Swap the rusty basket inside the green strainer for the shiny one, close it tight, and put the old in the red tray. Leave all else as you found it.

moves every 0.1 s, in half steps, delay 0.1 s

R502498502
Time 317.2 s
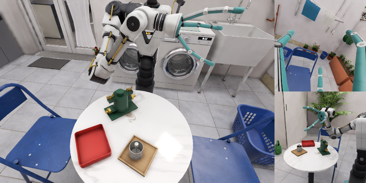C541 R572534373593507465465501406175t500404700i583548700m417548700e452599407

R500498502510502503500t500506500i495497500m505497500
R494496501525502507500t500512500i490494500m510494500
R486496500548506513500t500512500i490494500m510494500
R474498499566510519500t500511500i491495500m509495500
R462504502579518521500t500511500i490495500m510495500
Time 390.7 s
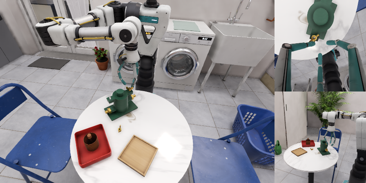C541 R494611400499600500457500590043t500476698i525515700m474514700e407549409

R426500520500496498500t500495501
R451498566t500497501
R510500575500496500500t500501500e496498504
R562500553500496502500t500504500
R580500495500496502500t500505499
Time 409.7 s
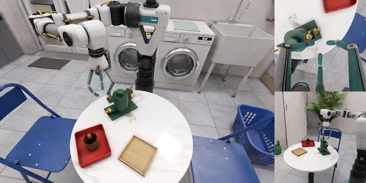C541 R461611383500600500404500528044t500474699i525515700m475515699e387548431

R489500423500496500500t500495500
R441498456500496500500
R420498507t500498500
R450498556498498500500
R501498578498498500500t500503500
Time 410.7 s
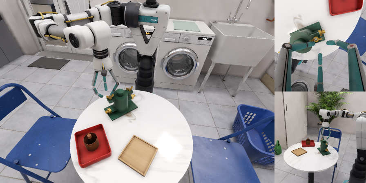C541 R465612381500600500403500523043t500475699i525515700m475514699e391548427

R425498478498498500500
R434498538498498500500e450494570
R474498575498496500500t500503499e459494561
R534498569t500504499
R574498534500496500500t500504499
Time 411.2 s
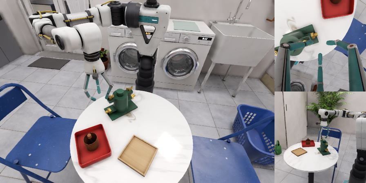C541 R456612378500600499402500521048t500467700i525515700m475514699e387547433

R576498475502496500500t500501500
R547500432502496502500
R488500427502496500500t500496501
R440500452500496500500t500496501
R427498510498496500500
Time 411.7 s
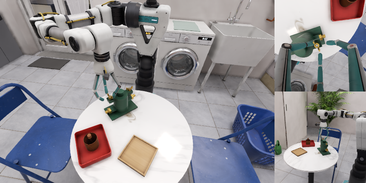C541 R465612375500600501402500518045t500471699i525515700m475514699e393547424

R446498560
R506498574498496500500t500504499
R555498556t500505499
R573500504502496500500e535498450
R558500457502496502500
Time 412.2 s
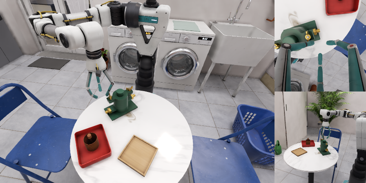C541 R459612382500600499401500516044t500473699i525515700m475514699e387548433

R532500448
R516498466t500496501
R517500488t500497500
R522502502t500498500
R523502504
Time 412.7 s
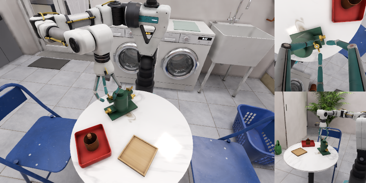C541 R466613376500600501401499514046t500470700i525515700m475514699e393547424

Rt500501500
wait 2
R502498502
hold
Rt500505500i495497500m504498500
Rt500511500i490494500m509495500
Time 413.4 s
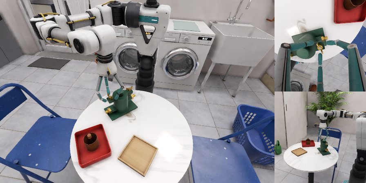C541 R469613376500600500401500514046t500470699i525515700m475514699e394548422

Rt500512500i489494500m510494500
Rt500511500i491495500m510494500
Rt500505500m504498500
Rt500499500i499499500m504498500
Rt500515494i480488491m518490492
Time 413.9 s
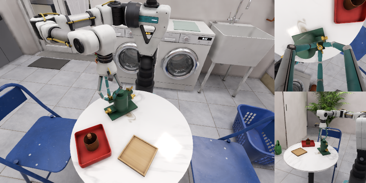C541 R469613376500600500401500514019t500485700i514509700m486507699e394548422

Rt500530487i463478480m535480482
Rt500535483i454473471m542477474
Rt500535484i452472470m543478474
R502498502500522500500t500534484i452471469
R502498502500560500500t500536483i450469467m546477472
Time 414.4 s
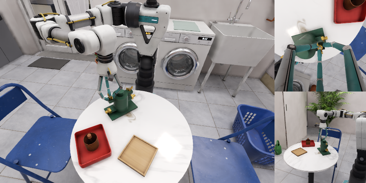C541 R469613376499600500401499514013t500488697i513509700m489504698e394548422

R502498502500596498500t500535483i450470467
R502498500500616498500
R502496500500622498500t500534484i448476468m545477472
R502496500500624498500
R500496502500618500500i444483467m544474471e496502504
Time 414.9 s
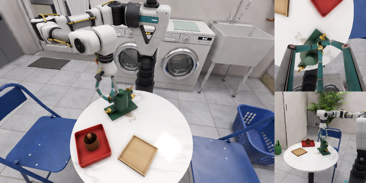C541 R469613376499600500433500575013t500490697i517500699m490507698e394549422

R498496502500608500500t500531485i444487469m541473473
R498496502500596500500t500528487i443493471m537471475
R496496504500586498500t500526488i444498473m534470477
R496496504500576498500t501523490i444502474m530467479
R494496505500566498500t501522491i457510483m525466481
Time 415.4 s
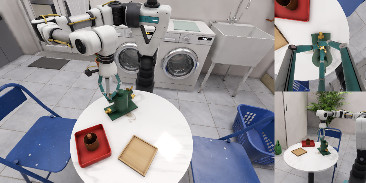C541 R470614375500600499500501600009t500493696i510492696m496511697e395549422

R494496505502550500500t501519492i460514485m519466483
Rt501516494i464514488m514466486
Rt501506498i466511489m517497494
R499496510500504502500t501503499i473511492m513503496
Rt501500500i478511494m510506498
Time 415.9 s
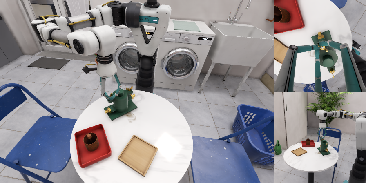C541 R469614375500600500527500596005t500495696i510495697m494493695e394550422

R499496510t501497501i484511497m507506499
Rt501496501i487511498m504507500
R502498502500500500500t501495502i489511499m503507501
R502498502t501496501
Rt500499500i491506499
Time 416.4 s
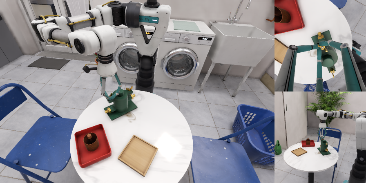C541 R469613375500600499528501596005t500493697i512496697m493500696e394550422

hold
hold
R502498502500500500500
hold
hold
hold
R502498502500500500500
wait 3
R501498508502478500500i492502498
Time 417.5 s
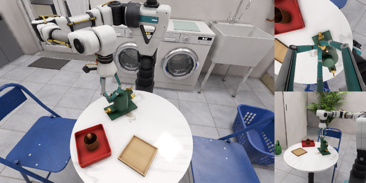C541 R469613375500600499528501596005t500494696i512497697m493502697e395550422

R499498512502460500500t500495501i496504499m499502500
R499498512502448500500t500486502i506509501m491508502
R499496510502450500500t500480503i513514502m484512503
R501494506500462500500t500483502i514514502m485511502
R502490502500474500500t500491501i508511501
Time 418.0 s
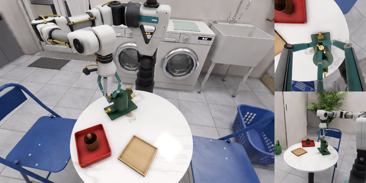C541 R469613376500600500501500600031t500476699i521507699m483507699e394550423

R504480504i502506500m491509501
R504466504t500499500i499503500m491510501
R504442504494502503500t500501500m491509502
R500420504491508505500t500501500m493506502
R495396509483514508500m499501501
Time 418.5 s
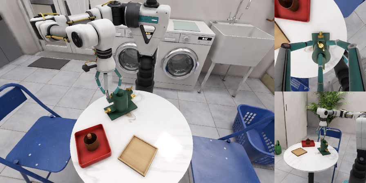C541 R469607376500600499494501600048t500471700i525515699m472518700e394548422

R485380510479518508500m503497499e486428518
R467376514473522509500m504496499e472406541
R450378518473524509500e464408558
R428394524471524507500e455434580
R410412526473524507500e444460597
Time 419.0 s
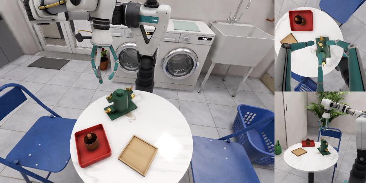C541 R462583377492598482508518598046t500471700i525515699m474515699e391532427

R393438530470524505500
R381458531470524505500m501500500
R377480532470522505500
R383496531472520505500
R404514527476518503500
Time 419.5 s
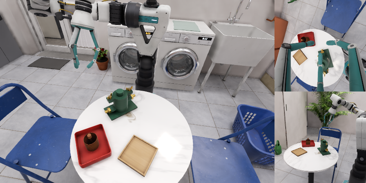C541 R438572382484592464522539589045t500471700i525515699m475515699e379528451

R432522520482514502500
R463520510488508501500
R484510504
hold
R502498502
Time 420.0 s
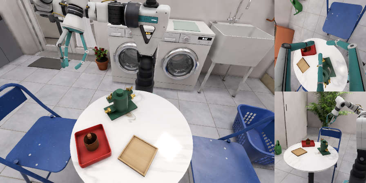C541 R426576385481587455528549583045t500471700i525515699m475515699e374533470

hold
hold
hold
hold
hold
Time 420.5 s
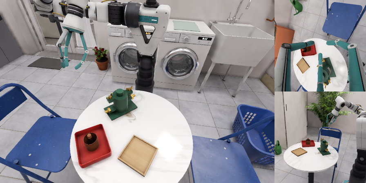C541 R426576385480587455528549583045t500471700i525515699m475515699e374534471

hold
hold
hold
hold
hold
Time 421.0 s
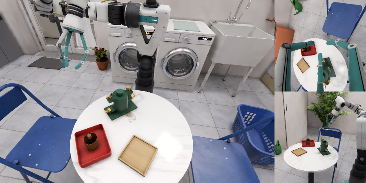C541 R426576385480587455528549583045t500471700i525515699m475515699e374534471

done
